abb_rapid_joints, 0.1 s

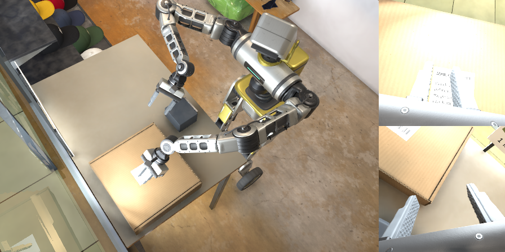R joints 105 55 -110 132 44 -67 -141, 470 -166 199, 72 9 -69, 57 -64 51, 71. L joints 97 1 -126 54 -105 42 70, 688 35 120, 66 -1 -75, -2 -100 0, 27. Torso joints 456. Base. Camera 849 468 1403, -32 -35 -88, -80 59 5
T_ROB_R: MoveAbsJ [104.6,54.5,-109.8,132.1,43.9,-67.1,-141.4], vmax, fine, tool0;
T_ROB_R: g_MoveTo 71.4;
T_ROB_L: MoveAbsJ [96.7,1.3,-125.7,54.0,-104.6,42.3,69.9], vmax, fine, tool0;
T_ROB_L: g_MoveTo 26.9;
Set_torso [456.4];
Set_base [0.0,0.0,0.0];

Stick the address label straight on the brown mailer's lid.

T_ROB_R: MoveAbsJ [105.6,63.6,-108.7,134.9,47.9,-63.9,-141.9], vmax, fine, tool0;
T_ROB_R: g_MoveTo 75.4;
T_ROB_L: MoveAbsJ [94.5,-1.5,-125.9,49.7,-104.9,42.4,70.1], vmax, fine, tool0;
Set_base [-0.1,0.0,0.0];
